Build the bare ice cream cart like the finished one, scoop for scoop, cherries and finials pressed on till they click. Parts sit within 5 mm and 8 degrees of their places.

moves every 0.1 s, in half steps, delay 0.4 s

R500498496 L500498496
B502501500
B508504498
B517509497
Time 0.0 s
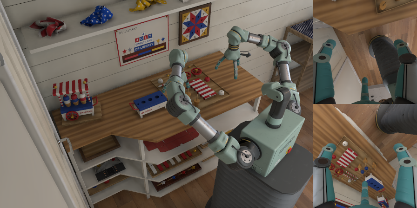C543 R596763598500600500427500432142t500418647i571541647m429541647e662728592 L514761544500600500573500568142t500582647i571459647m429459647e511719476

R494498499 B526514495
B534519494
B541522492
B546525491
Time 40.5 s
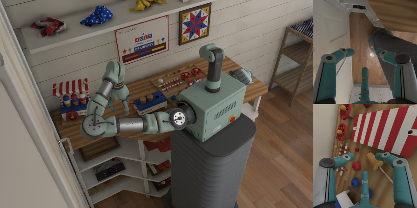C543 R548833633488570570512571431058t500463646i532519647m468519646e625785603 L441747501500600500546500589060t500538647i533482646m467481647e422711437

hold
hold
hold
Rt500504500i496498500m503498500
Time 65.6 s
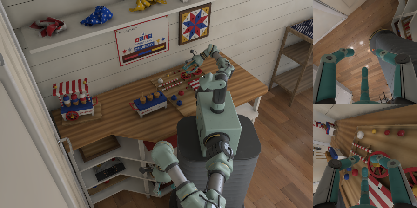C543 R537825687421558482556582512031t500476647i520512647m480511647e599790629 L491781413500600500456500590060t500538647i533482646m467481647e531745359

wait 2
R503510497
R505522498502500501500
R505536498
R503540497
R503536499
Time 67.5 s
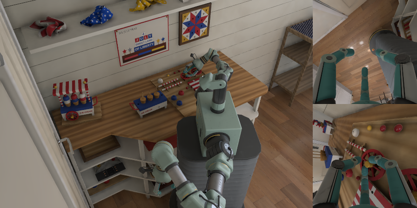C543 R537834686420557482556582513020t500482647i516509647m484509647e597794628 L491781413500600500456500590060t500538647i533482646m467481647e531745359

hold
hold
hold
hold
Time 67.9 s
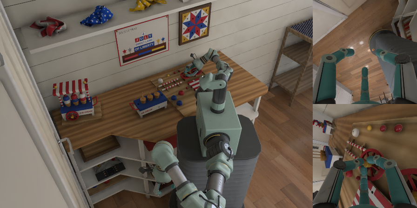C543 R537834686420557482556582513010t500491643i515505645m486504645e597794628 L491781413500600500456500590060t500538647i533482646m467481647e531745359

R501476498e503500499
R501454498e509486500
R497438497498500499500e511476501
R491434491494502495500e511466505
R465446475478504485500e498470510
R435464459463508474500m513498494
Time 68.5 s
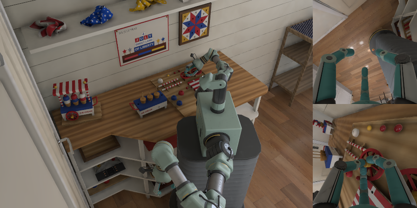C543 R537833686420557482556582513009t500492642i515504645m486504645e598794628 L491781413500600500456500590060t500538647i533482646m467481647e531745359

R406482441450512461500
R387496430443516452500
R377504423439520446500
R371510421439522441500e417472541
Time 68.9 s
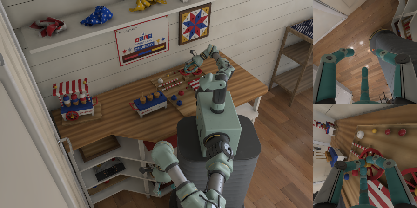C543 R536825686421559481558581510009t500492642i515504645m486503645e599790629 L491781413500600500456500590060t500538647i533482646m467481647e531745359

R372514419443524438500e403472543
R372514419446526435500e387470545
R372516419450528431500e376464540
R373518417454528428500e361462535
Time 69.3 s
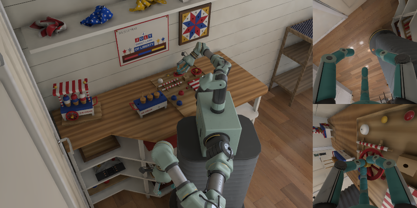C543 R520823676433567468574566485009t500492642i515504645m486503645e593785633 L491781413500600500456500590060t500538647i533482646m467481647e531745359

R373522417458528428500
R375524418464528426500
R377526417466530425500
R381528419473530424500
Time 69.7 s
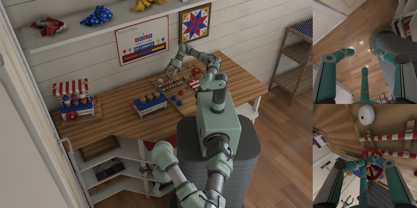C543 R501826664452575454586530460009t500492642i515504645m486503645e577781640 L491781413500600500456500590060t500538647i533482646m467481647e531745359

R394530425479526431500i487498494
R410530432484522440500
R435530446489518453500
R459524459492512465500 L503498497
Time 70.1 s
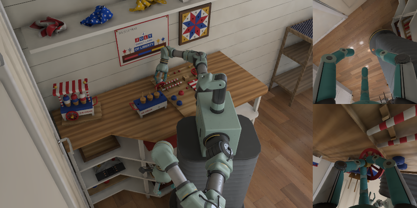C543 R482831651475578442583486445009t500492642i515504645m486503645e553774643 L491781413500600500456500590060t500538647i533482646m467481647e531745359

R479516473497508479500
hold
R499500493
hold
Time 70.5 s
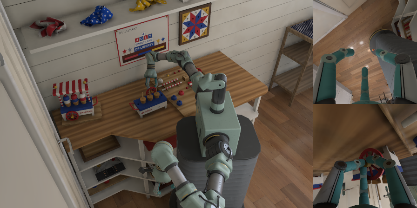C543 R467836640494577436565454439009t500492642i515504645m486503645e527770640 L491781413500600500456500590060t500538647i533482646m467481647e531745359

hold
hold
hold
hold
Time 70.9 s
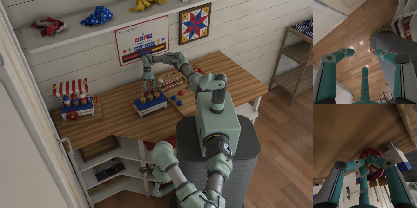C543 R465838637499576435558447438009t500492642i515504645m486503645e520771637 L491781413500600500456500590060t500538647i533482646m467481647e531745359

R504498495502498501500
R505500494502496501500
R509502491
R507502490501496503500
R506500492
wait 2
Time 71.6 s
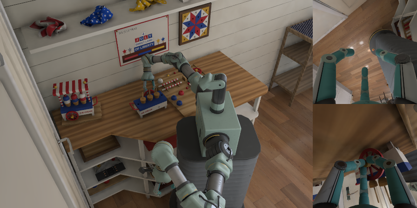C543 R465838637500576435558448438009t500492642i515504645m486503645e521771637 L491781413500600500456500590060t500538647i533482646m467481647e531745359

Ri486498494
hold
hold
hold
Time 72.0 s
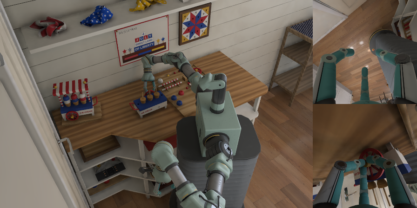C543 R466839636500576436560448439009t500492642i515504645m486503645e522771638 L491781413500600500456500590060t500538647i533482646m467481647e531745359

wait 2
R504498495502500501500
R508498493
R509498489
R510496487
R508496488
R508496488m514499494
hold
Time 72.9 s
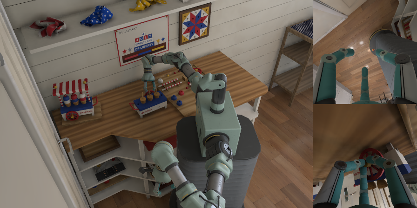C543 R466839636500577436560449438009t500492642i514504645m486503645e523771638 L491781413500600500456500590060t500538647i533482646m467481647e531745359

hold
Rt500499500
hold
hold
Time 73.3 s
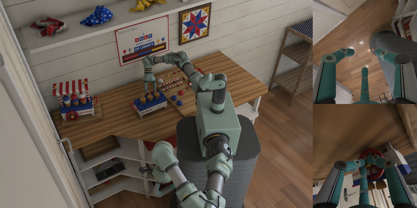C543 R467839634500577436560449438009t500492642i514504645m486504645e525770639 L491781413500600500456500590060t500538647i533482646m467481647e531745359

Rt500501500i487497494m512497494
hold
hold
R506498492498500499500t500501499
R509500484497500497500m513498494
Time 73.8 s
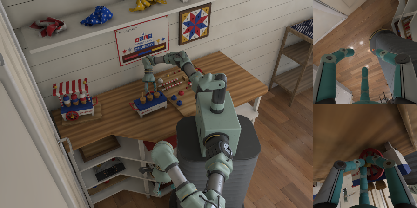C543 R467839634500577436560449438009t500491642i515504645m486504645e526770639 L491781413500600500456500590060t500538647i533482646m467481647e531745359

R512500479495500496500
R513500477
R511498481
R509498484498500499500i490498496m510498496
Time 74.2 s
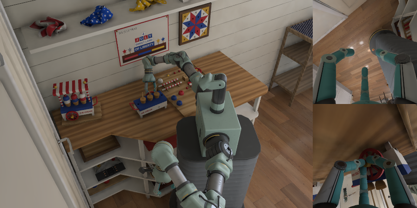C543 R467839633500577436560449438009t500492642i514504645m486503645e526770639 L491781413500600500456500590060t500538647i533482646m467481647e531745359

R507496490i497499499m503499499
Rt500499500i501500500m499500500
Rt500497500i502501500m498501500
Rt500496501i502502500m497502500
